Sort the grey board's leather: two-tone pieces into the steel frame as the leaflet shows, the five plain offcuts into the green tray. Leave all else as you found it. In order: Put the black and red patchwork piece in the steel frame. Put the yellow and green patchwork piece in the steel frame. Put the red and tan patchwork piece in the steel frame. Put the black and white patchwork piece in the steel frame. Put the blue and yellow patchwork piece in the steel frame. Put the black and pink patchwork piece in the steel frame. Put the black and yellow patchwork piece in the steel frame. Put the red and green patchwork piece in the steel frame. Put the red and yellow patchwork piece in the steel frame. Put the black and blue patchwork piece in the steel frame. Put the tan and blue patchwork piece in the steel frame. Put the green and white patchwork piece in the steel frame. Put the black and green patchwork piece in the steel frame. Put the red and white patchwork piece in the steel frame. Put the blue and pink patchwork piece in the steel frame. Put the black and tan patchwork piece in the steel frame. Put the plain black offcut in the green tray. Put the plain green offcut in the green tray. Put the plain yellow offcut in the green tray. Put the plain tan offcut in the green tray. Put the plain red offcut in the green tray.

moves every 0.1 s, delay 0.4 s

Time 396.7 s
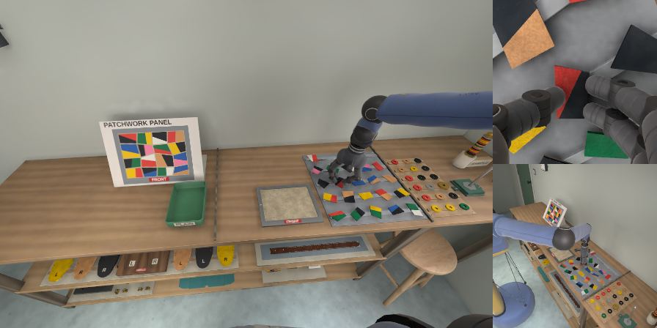C545 R608673397500600500415500552019t500479677i515520678m485520678e669540319 E495545

R499499500t500505500
hold
Rt500505500i500501500m500501500
Rt500502499i500498499m500498499
Rt500505498i500495498m500495498
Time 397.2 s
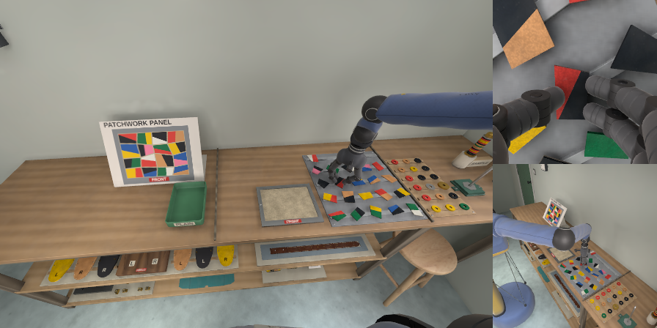C545 R608673397500600500415500552018t500479676i515519678m485519678e669540319 E495545

Rt500508496i500492497m500492497
Rt500509496i500491497m500492497
Rm500492497
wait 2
R499492499
R498486498500499500500
R492488498501495500500
R484495496500489500500
R470498494500479499500
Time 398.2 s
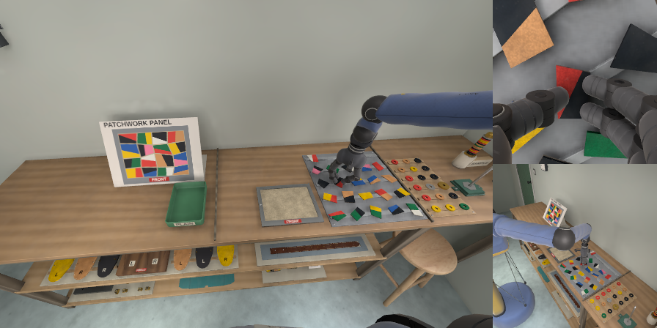C545 R608673397500600500415500552012t500482676i515517678m485517678e669540320 E495545

R457498493500470499500e481494523
R450498491500466500500e477492526
R447498490500463500500e477494526
R447499490500462500500e475495527
R447499490500463500500e472494528
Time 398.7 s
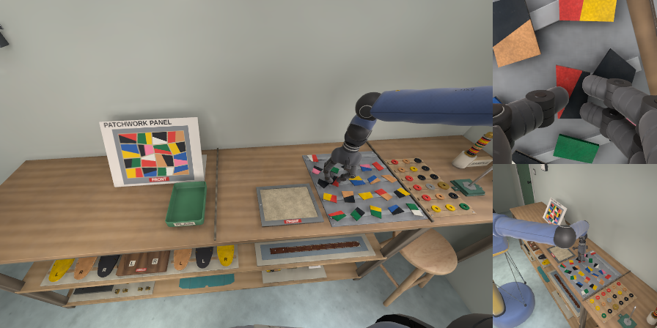C545 R599670395500600500405500530012t500482676i515517678m485517678e666538322 E495545

R448499490500463500500e471494527
R447498490500463501500e468494527
R447498490500463501500
R448498490500463500500
R448498490500463500500e462495526
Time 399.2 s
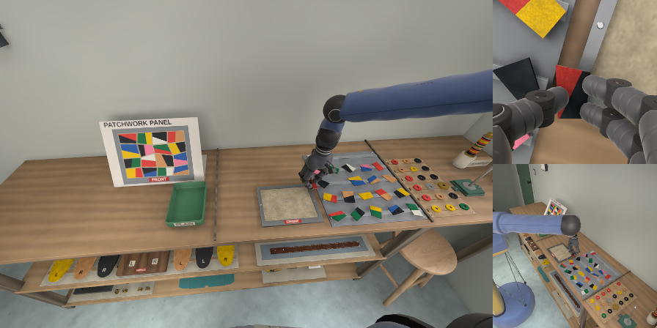C545 R571670390500600500408500461012t500482676i515517678m485517678e652534337 E495545

R447499491500463501500e460494525
R449502491500464501500
R454504491500467500500
R466505493500476500500
R478504496500485501500
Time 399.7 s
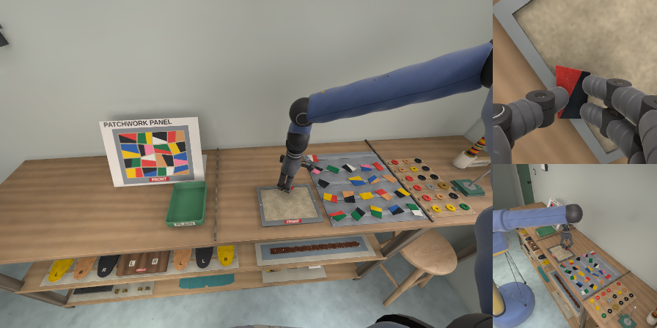C545 R542669386500600500457500410012t500482676i515517678m485517678e632529352 E495545

R490502497500493501500
hold
R500498499
hold
hold
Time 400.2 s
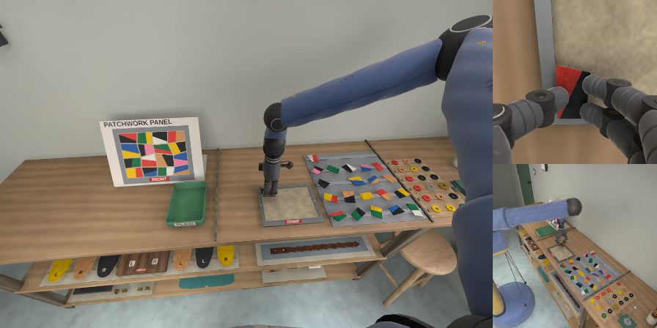C545 R524672382500600499502499400012t500482676i515517678m485517678e615529362 E495545

R500500499
R500501499501500500500
R500501500
R500501500
R500501499
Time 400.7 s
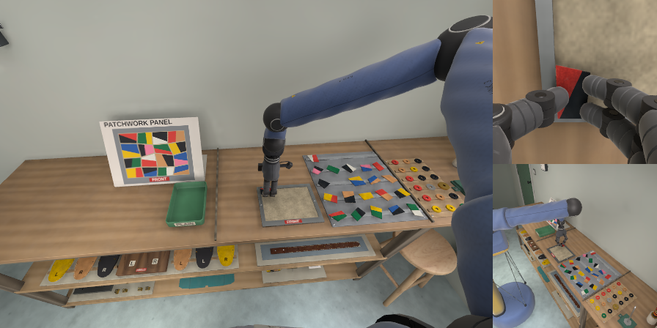C545 R524672382499600499502499400012t500482676i515517678m485517678e614529363 E495545

R499502499e498502501
Re498501501
hold
R498498500
R497499500
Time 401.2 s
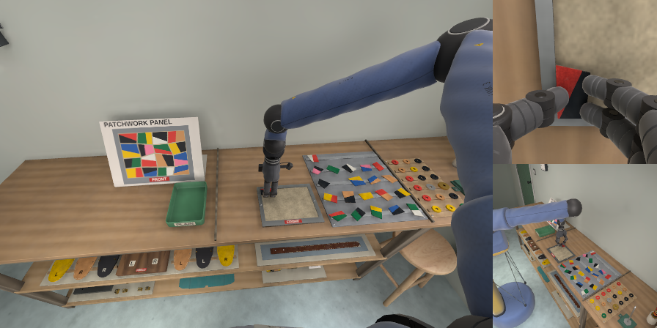C545 R524674383499600500502500400012t500482676i515517678m485517678e614530363 E495545

R497499500
hold
hold
hold
Rt500508497i500493498m500493498
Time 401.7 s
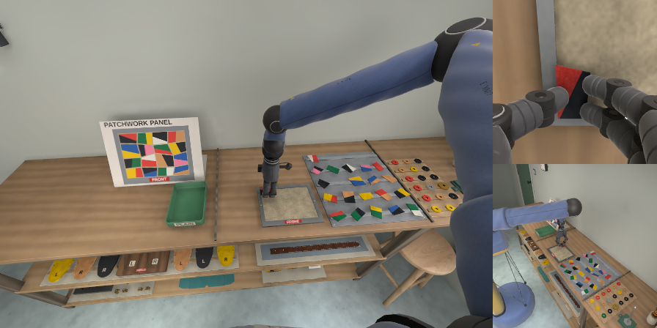C545 R523674383499600500502500400012t500482676i515517678m485517678e613530363 E495545

Rt500503499i500497499m500498499
Rt500498500i500502500m500502500
Rt500496500i500504500m500504500
Rt500495500
hold
Rt500498500
hold
Rt500501500
R499498499
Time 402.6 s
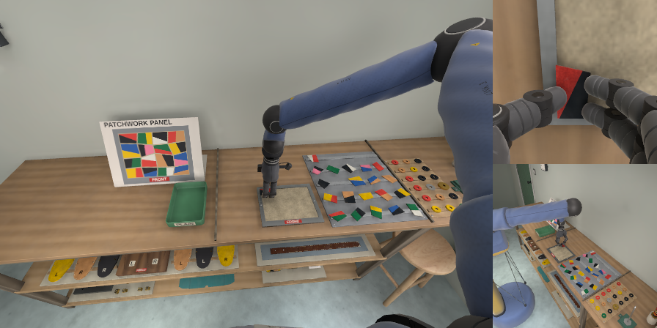C545 R523674383499600500502500400018t500479676i515519678m485519678e613530363 E495545

R499495499
R499491499
R504487498500499500500t500497500i500503500m500503500
R512483496500496500500
R525483493500493500500
R540486489500489500500e535488478
R552491486500485500500e545490471
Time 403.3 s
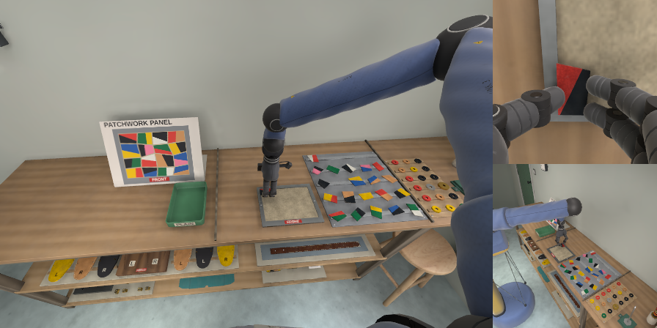C545 R523672383499600500503500400020t500478676i515521678m485520678e613529363 E495545

R556495485500483499500e549496468
R558499485500483499500e550501465
R559500485500483499500e550500461
R558499485500483499500e547501459
R558498485500483499500e548504455
